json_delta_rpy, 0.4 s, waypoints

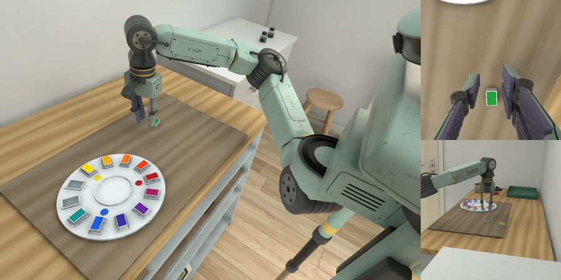R 713 25 77, 0 1 -100, 97 25 1, 30. Base. Camera 274 431 543, 34 -66 -67, -82 -55 12

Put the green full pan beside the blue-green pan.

{"arm": {"position": {"x": 16.3, "y": -53.2, "z": -18.8}, "rotation": {"roll": -0.2, "pitch": 0.0, "yaw": 2.4}}}
